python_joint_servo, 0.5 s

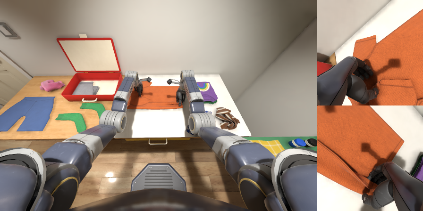R joints -6 54 3 36 -3 -88 4, 584 -153 789, -58 0 -81, 81 0 -58, 35, tips 15 22 124, 21 72 125, 4 72 125, -12 72 122, -28 74 109. L joints -4 55 -5 31 1 -62 7, 686 148 788, -20 0 -98, -98 0 20, 35, tips 15 -22 124, 21 -72 126, 3 -72 126, -12 -72 122, -27 -74 110. Torso joints 579. Base. Head 0 54. Camera 107 0 1430, 58 0 -82, 0 -100 0
right.servo_j([-0.096, 0.940, 0.049, 0.629, -0.044, -1.544, 0.066])
right.gripper.move(0.035)
right.move_thumb(0.015, 0.022, 0.124)
right.move_index(0.021, 0.072, 0.125)
right.move_middle(0.004, 0.072, 0.125)
right.move_ring(-0.012, 0.072, 0.122)
right.move_little(-0.028, 0.074, 0.109)
left.servo_j([-0.066, 0.968, -0.081, 0.548, 0.011, -1.074, 0.127])
left.gripper.move(0.035)
left.move_thumb(0.015, -0.022, 0.124)
left.move_index(0.021, -0.072, 0.126)
left.move_middle(0.003, -0.072, 0.126)
left.move_ring(-0.012, -0.072, 0.122)
left.move_little(-0.027, -0.074, 0.110)
torso.move(0.579)
base.move(0.000, 0.000, 0.000)
head.move(0.001, 0.950)

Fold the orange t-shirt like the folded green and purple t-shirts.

right.servo_j([-0.094, 0.970, 0.048, 0.584, -0.044, -1.529, 0.066])
right.gripper.move(0.037)
right.move_index(0.021, 0.073, 0.126)
right.move_middle(0.004, 0.074, 0.127)
right.move_little(-0.027, 0.074, 0.109)
left.servo_j([-0.066, 0.979, -0.080, 0.534, 0.011, -1.071, 0.126])
left.move_middle(0.004, -0.072, 0.126)
left.move_little(-0.028, -0.073, 0.109)
head.move(0.003, 0.950)
